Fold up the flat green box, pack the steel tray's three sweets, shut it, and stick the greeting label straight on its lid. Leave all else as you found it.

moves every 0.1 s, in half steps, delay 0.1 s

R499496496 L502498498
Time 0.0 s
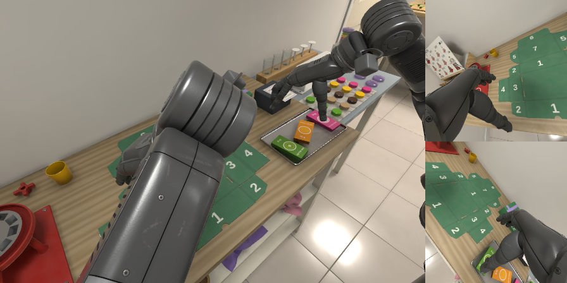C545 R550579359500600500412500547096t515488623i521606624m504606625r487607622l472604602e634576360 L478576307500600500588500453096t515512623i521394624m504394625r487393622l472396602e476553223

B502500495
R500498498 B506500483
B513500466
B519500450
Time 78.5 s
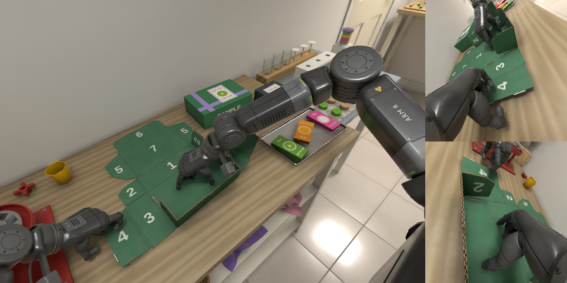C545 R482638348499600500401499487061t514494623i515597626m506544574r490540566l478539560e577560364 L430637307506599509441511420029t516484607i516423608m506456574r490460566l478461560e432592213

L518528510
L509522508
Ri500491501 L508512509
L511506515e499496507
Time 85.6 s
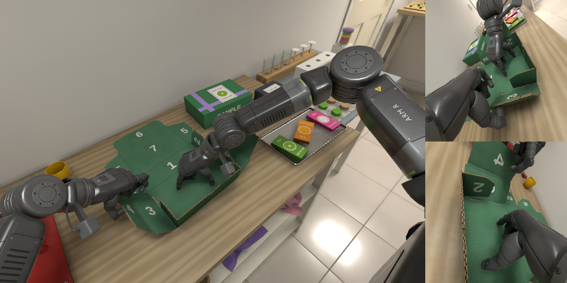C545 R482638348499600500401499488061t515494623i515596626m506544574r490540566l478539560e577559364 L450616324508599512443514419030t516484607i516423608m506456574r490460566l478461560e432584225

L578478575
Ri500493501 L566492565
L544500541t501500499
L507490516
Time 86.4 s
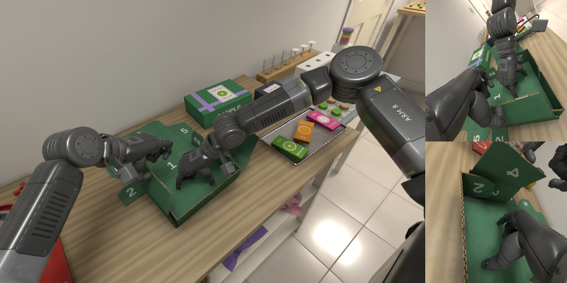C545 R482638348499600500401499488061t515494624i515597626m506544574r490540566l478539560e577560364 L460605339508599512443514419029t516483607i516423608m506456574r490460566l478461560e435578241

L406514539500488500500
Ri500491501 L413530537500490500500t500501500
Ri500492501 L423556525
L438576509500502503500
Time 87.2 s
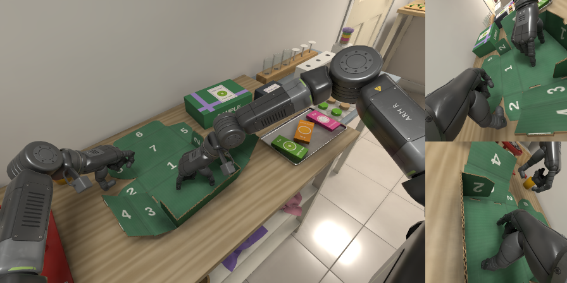C545 R482638348499600500401499488061t515494624i515597626m506544574r490540566l478539560e577559364 L432624345508599512446514417029t516484607i516423608m506456574r490460566l478461560e438587249

L491546492
Ri500491501
hold
Ri500491502
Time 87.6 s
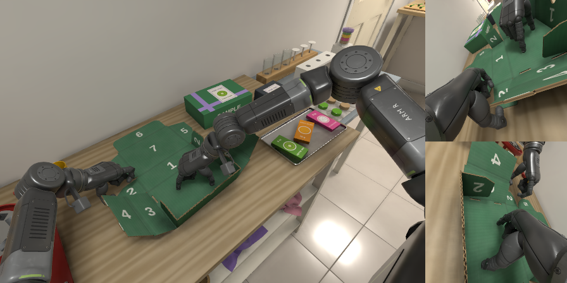C545 R482638348499600500401499488061t515494624i515597626m506544574r490540566l478539560e577559364 L429635342509599511443514419029t516484607i516423608m506456574r490460566l478461560e439592249

hold
hold
hold
Ri500492501 L498498499
hold
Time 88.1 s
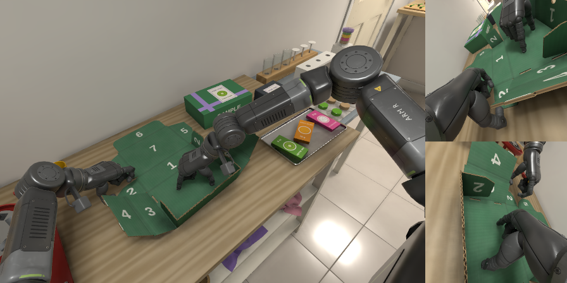C545 R482638348499600500401499488061t515494624i515597626m506544574r490540566l478539560e577559364 L429635342508599511443514419029t516484607i516423608m506456574r490460566l478461560e439592249

Ri500493501
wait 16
Ri499492501
hold
hold
hold
Ri500491501
Ri500491502
hold
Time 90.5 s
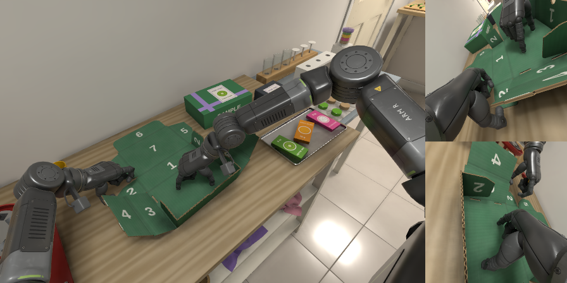C545 R482638348499600500401499487061t515494624i515597626m506544574r490540566l478539560e577559364 L429634342508599511443514419029t516484607i516423608m506456574r490460566l478461560e439592249

hold
hold
hold
Ri500492501
Ri500493501
Ri500494501
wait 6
Ri500494501
hold
hold
L499522502
L500542503
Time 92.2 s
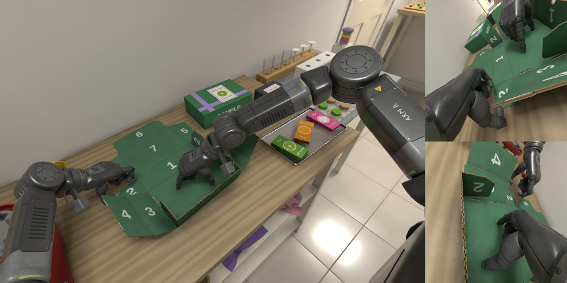C545 R482638348499600500401499488061t515494624i515597626m506544574r490540566l478539560e577559364 L429634342508599511443514419029t516484607i516423608m506456574r490460566l478461560e439592249

L503544503
L503528505
L506512508
Ri500493501 L511506512
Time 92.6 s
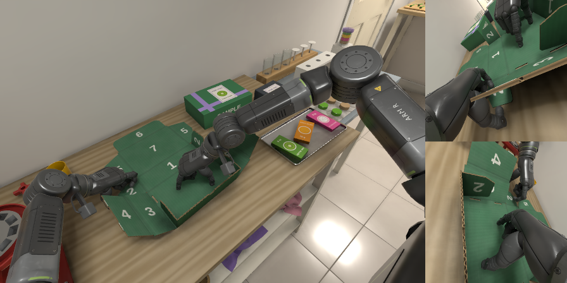C545 R482638348499600500401499488061t515494624i515597626m506544574r490540566l478539560e577559364 L430641343508599511443514419029t516484607i516423608m506456574r490460566l478461560e439595250

L514502511
L513502513
L511502512t500499500
Ri501493501 L511502512500500500500t500498499
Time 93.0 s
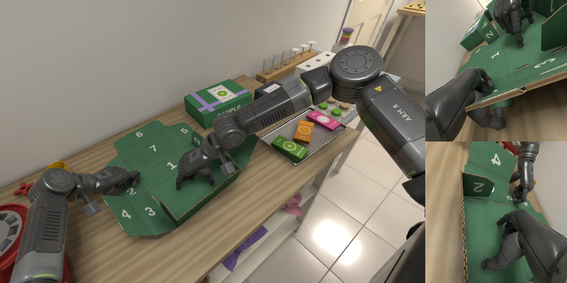C545 R482638348499600500401499488061t515494624i515597626m506544574r490540566l478539560e577559364 L431642344508599511443514419031t516485607i516423608m506456574r490460566l478461560e440596251

Ri501492501 L512496510495500503500t500497499
Ri501492502 L514488511489500507500t500496499
Ri501491502 L516476516484500510500
L519468518480500515500t501495498e510456535
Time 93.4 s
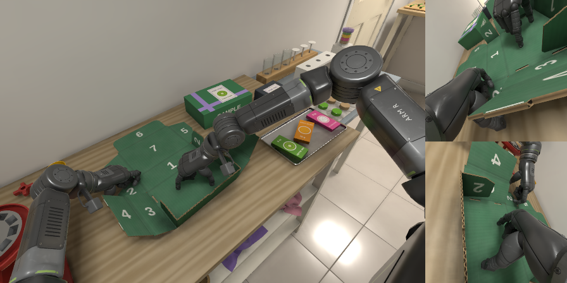C545 R482638348499600500401499488061t515494623i515596626m506544574r490540566l478539560e577559364 L431641344505600507443509418032t515486608i516423608m506456574r490460566l478461560e440594252

L525464523475500518500t502495497e519448547
L531466528472502521500t503494497e530448558
L537472533471500520500
Ri502494501 L535476529473500517500t504494497
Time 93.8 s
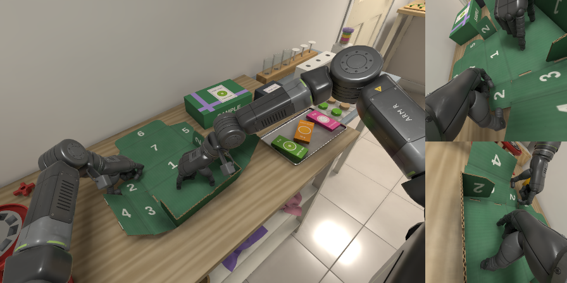C545 R482638348499600500401499488061t516494624i514595626m506544574r490540566l478539560e577559364 L433635346495600494443492418031t514486608i516423608m506456574r490460566l478461560e444585260

L515472510492500504500t504494497
L489472485513500490500t504495497
L460496464528498482500
R498500499500500500500t499505502i501488502 L502504504496500502500t499503501
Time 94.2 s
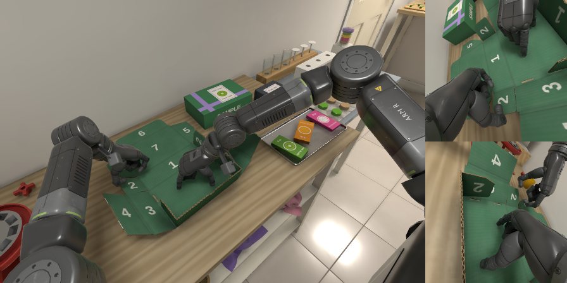C545 R482638348499600500401499488060t518495624i515596626m506544574r490540566l478539560e577559364 L436628348489598485443481420025t518479605i516423608m506456574r490460566l478461560e446580265

Lt498505502
Rt499505502i501491502 L531492525
Rt498503501i500501500
Ri499503499
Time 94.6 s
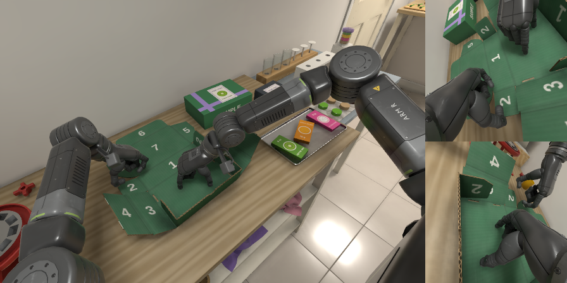C545 R481637348498600499401497488054t519497625i516588628m506544574r490540566l478539560e577559364 L436629349489598483443480420028t517482606i516423608m506456574r490460566l478461560e447580266

Rt496500500i499509498 L499498494503500500500
R501508498t498506501i500504500m500500498r500501498l501500499 L490504490509502495500
R501512498t498513501i500497500m500500497r500500497l501500497 L480508481517502488500
R501516498t499515501i500492501m500500497 L470510473521502487500
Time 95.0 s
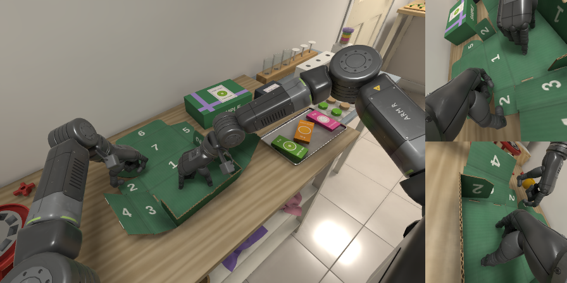C545 R482638348499600500401499489053t517499626i515590628m506544574r490540565l479539559e577559364 L435629348490598485442482420029t516483607i516423608m506456574r490460566l478461560e446581264

R501520498t499515501m500500497r500500497l501500497 L470512473523502485500
R503528500t499515501i500492501m500500497r500500497 L480526481525502482500
R504536501m500500497l500500498 L486538489524502481500
Ri501494500m500500497r500500497l500500498 L494530495516500487500e492528478
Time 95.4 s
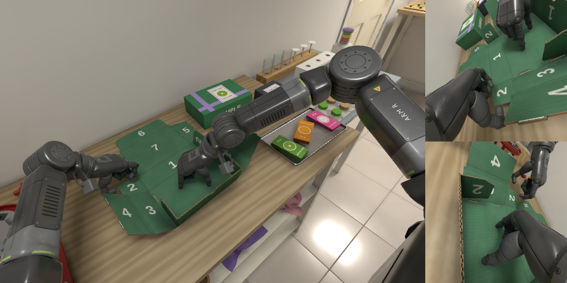C545 R481637348499600500401499489050t516500626i515587628m506544569r490540562l479539556e577560364 L430632343500600502440501420029t516483607i516423608m506456574r490460566l478461560e440588254

Rm500500497l500500498
Rm500500497r500501497l500501498
hold
R507538501t500515501m500501498l500501498
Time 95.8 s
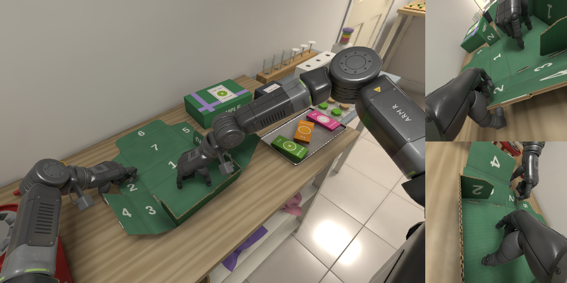C545 R481637348498600500401498489051t516500626i514587628m506544566r490540559l479539554e576560364 L430636343506599509441511420029t516483607i516423608m506456574r490460566l478461560e439591251

hold
Rm500501498r500501499l500501499
L503510505501500498500t501495500i501505500
L510526510505500497500
Ri501493501r499501499l500501499 L517530517507500495500i501505500
L527514524508500494500t500497500i500505500
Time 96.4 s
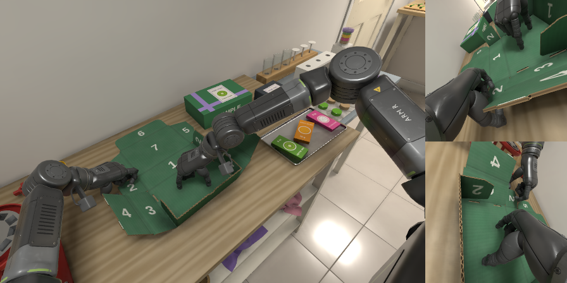C545 R481637348498600500401498489051t515500626i514587628m506545563r490541557l478541551e576560364 L430637343506599509441511420026t517481607i516425608m506456574r490460566l478461560e440593251

L531486528507500495500i500505500
L531454528
L534442531
L542450537t500498499i500503499r500500499l501500499
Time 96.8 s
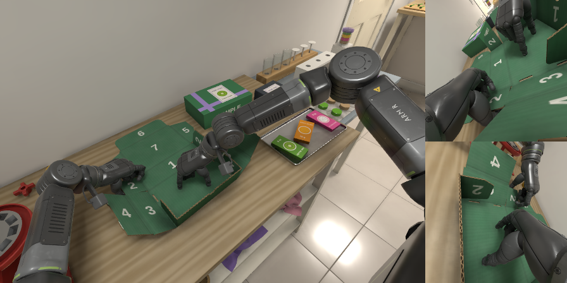C545 R481637348498600500401498488051t515500626i514587628m506545562r490542556l478542551e576560364 L437636349510598514441517421019t517477607i517432608m506456574r490460566l478461560e440594253

L550472544t500494498i501506497m500500497r500500497l501500497e513480531
L553492546t501490496i502509495
L548514545t501493497i501506497m500500497r500500497l501500497
L544530541t501500501i499495503m500500502r500500502l500500502
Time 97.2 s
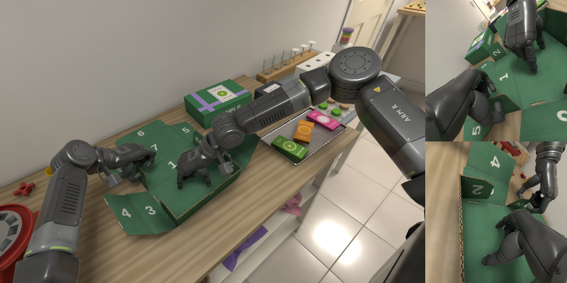C545 R481637348498600500401498488051t515500626i514587628m506545562r490542556l478542551e576560364 L446630357510598514441517421011t517473605i518438605m506456572r490460564l479461557e443590258

L534538534501500498500t500504503r500500502l500500502
L523540522505500497500
L513536513505500497500t500503502m500500502r500500501l500500501
L505528507i500499500m500500501r500500501l500500501
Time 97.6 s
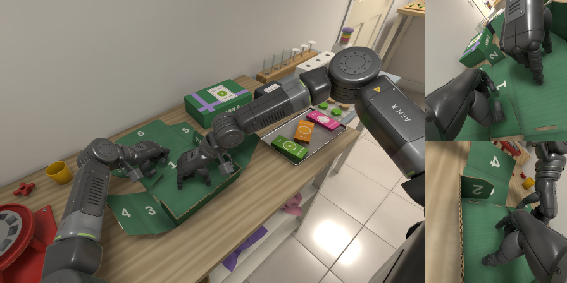C545 R481637348498600500401498488051t515500626i514587628m506545562r490542556l478542551e576560364 L453635363510598515441518421013t517473606i517434608m506456573r490460565l479461559e447594264

L494504501502500504500
L481470495501502514500
L466450488499502523500e481454485
L456452482498502527500e481450479
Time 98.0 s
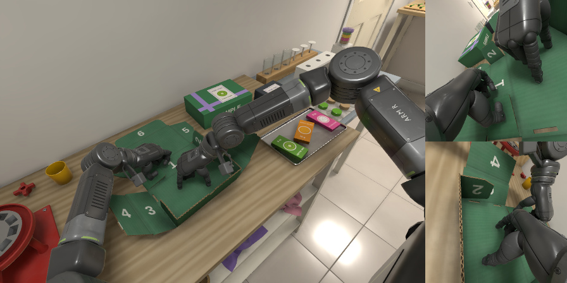C545 R481637348498600500401498488051t515500626i514587628m506545562r490542556l478542551e576560364 L453637364508598517440518422016t517475607i517432608m506456574r490460566l479461559e447595263

L446474471499502530500t500500499
L435498462499506533500t500499499
L446510468498506527500
L471508484
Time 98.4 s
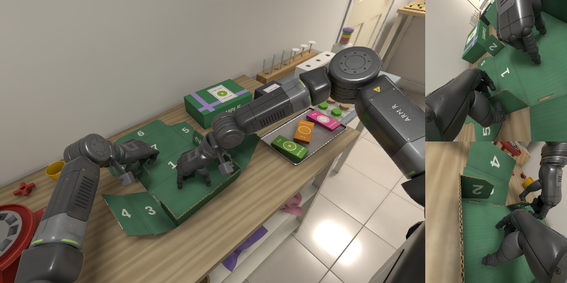C545 R481637348499600500401499488051t515501626i514587628m506545562r490542556l478542551e576560364 L442631358487598517436505423016t517475607i517432608m506456574r490460566l479461559e442587258

L494502498
hold
hold
hold
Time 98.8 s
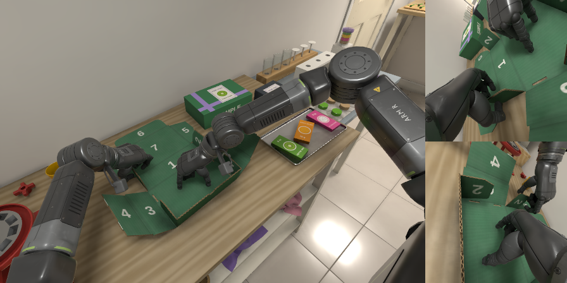C545 R481637348499600500401499488051t515500626i514587628m506545562r490542556l478542551e576560364 L438632356482597517435501424015t517474607i517432608m506456574r490460566l479461559e441587256

hold
Rt500518500i501490500r500501500 Lt500497500i500503500
Rt501522500i502486500 Lt500495500i500505500
Li500505500
Rt501519500i502487500 Lt500497500i501505500
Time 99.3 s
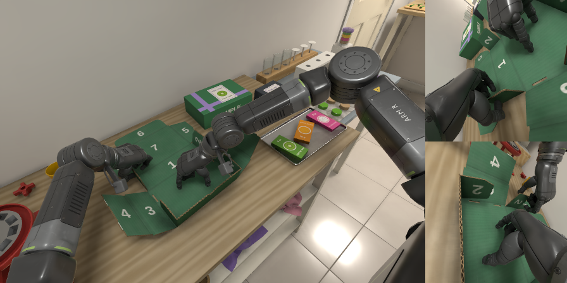C545 R481637348499600500401499488049t515502626i514587628m506545562r490543556l478542551e576560364 L438632356482597516435501424011t517472607i517435608m506456574r490460566l479461559e441587256

Rt500514500i501492500 Li501506500
Rt499509500i501496500 Lt500498500i501506500
Rt499504500i501500500 Lt500497500i500506500
Rt499500500i501503499 Lt500502500i500506500
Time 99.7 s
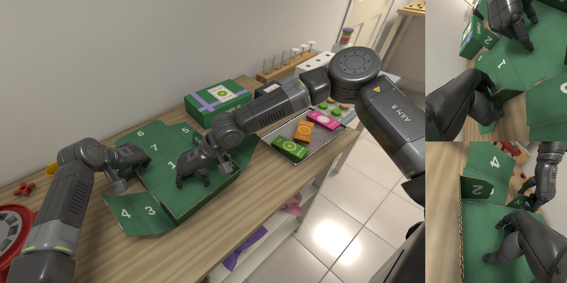C545 R481637348499600500401499489045t516506626i514586628m506545562r490543556l478542551e576560364 L438632356482597516435501424004t517469607i519442608m506456574r490460566l479461559e441587256

Rt499498500i501504499m500500501l501499501 Li500506499
Rt499496500i500506499m500499502r500499502l501499502 Lt500498498i500502498
Rt499495500i500507500m500499504r500499503l501499503 Lt501490496i501505495m500500498r500500498l500500498
R510538503t499494499i500508499m500499504r500499504l501499503 Lt502484493i502510493m500500497r500500497
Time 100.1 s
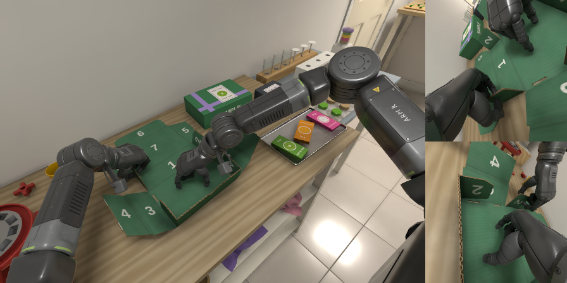C545 R481637348499600500401499489045t516505625i515586627m506545563r490543556l478541551e576560364 L438632356482597516435501424003t517470606i519448608m506456574r490460566l479461559e441587256

Ri500504499m500500504r500499503l500499503 Lt502483491i503512492m500500497l501500497
Rt500495499i501503499m500500504r500499503l500499503 Lm500500497r500500497l501499497
Rt500495500i501504500r500499503 L503498503499500502500t502483491i502512493m500500497r500500497
Rm500500503l501500502 L508490494m500500497r500500497l500500498
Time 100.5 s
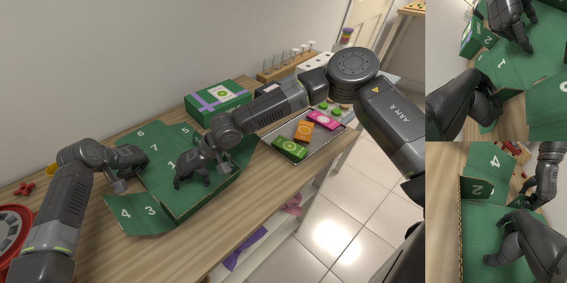C545 R480638348500600500401500488050t516504625i515592626m506544569r490541561l478540556e576560364 L438632356482597516435501424000t517465606i520451605m506455572r490460562l479460556e441587256

Rt499494500r500500502 L513482485500498500500m500500497r500500497l500500498
Rm500500502 L519478477m500500497l500500498
Rl500499501 L523478475m500500497r500499497l500499498
Ri499501499r500500501 L527482473e486484470
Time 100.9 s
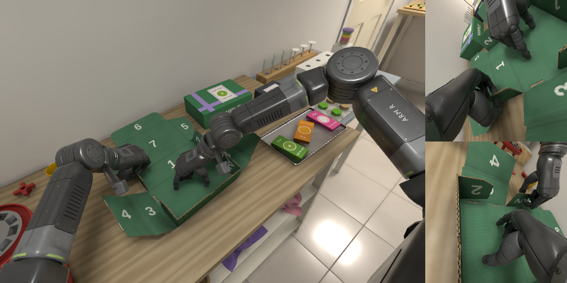C545 R480638347500600500401500488052t516502625i516595626m506544572r490541564l479540557e575560364 L440629352481597516435500424000t517465607i520451606m506454569r490460559l479460553e440586253

L530486473t503483489i503512490m500500497l500499498
L532488474r499499499
Rm500500501 L530492476
L532500477500496500500m500501498r499499499l500499499
